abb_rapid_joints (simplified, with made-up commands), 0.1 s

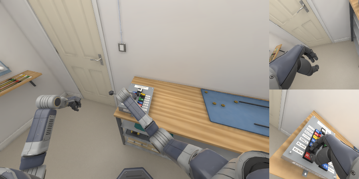R joints -22 42 -19 68 -20 -87 56, 582 15 96, 2 0 -100, 94 -35 2, 10, tips 15 34 124, 24 59 126, 6 60 125, -10 40 65, -22 39 59. L joints 67 41 -55 97 32 -81 9, 513 382 138, 0 0 -100, -99 -17 0, 15, tips 15 -32 124, 24 -62 126, 6 -62 126, -10 -40 66, -22 -39 60. Torso joints 655. Base. Head -3 43. Camera 114 -2 672, 73 -4 -68, -5 -100 0
T_ROB_R: MoveAbsJ [-22.4,42.1,-18.5,67.8,-19.6,-87.3,56.4], v10, fine, tool0;
T_ROB_R: g_MoveTo 10.0;
T_ROB_R: Set_thumb [15.1,34.5,123.9];
T_ROB_R: Set_index [23.9,59.1,125.5];
T_ROB_R: Set_middle [5.8,59.9,125.4];
T_ROB_R: Set_ring [-9.7,40.2,65.5];
T_ROB_R: Set_little [-21.5,39.3,58.8];
T_ROB_L: MoveAbsJ [66.7,41.4,-55.4,97.0,31.6,-81.1,8.9], v10, fine, tool0;
T_ROB_L: g_MoveTo 14.6;
T_ROB_L: Set_thumb [14.8,-32.4,124.2];
T_ROB_L: Set_index [24.2,-62.1,125.7];
T_ROB_L: Set_middle [6.3,-62.0,125.7];
T_ROB_L: Set_ring [-10.2,-40.5,65.7];
T_ROB_L: Set_little [-21.7,-38.7,59.6];
Set_torso [655.0];
Set_base [0.0,0.0,0.0];
Set_head [-2.9,42.9];

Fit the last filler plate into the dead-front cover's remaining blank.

T_ROB_R: MoveAbsJ [-22.4,42.2,-18.3,67.5,-19.1,-87.7,56.0], v20, fine, tool0;
T_ROB_R: g_MoveTo 14.4;
T_ROB_R: Set_thumb [14.4,34.1,123.8];
T_ROB_R: Set_index [25.2,64.3,127.0];
T_ROB_R: Set_middle [6.8,63.9,127.4];
T_ROB_R: Set_ring [-9.7,40.3,65.6];
T_ROB_R: Set_little [-21.4,39.3,58.8];
T_ROB_L: MoveAbsJ [66.8,41.5,-55.3,97.2,31.6,-81.3,9.0], v10, fine, tool0;
T_ROB_L: g_MoveTo 15.0;
T_ROB_L: Set_thumb [14.8,-32.3,124.2];
T_ROB_L: Set_index [24.2,-62.0,125.7];
T_ROB_L: Set_little [-21.4,-38.7,59.7];
Set_base [0.0,-0.2,0.0];
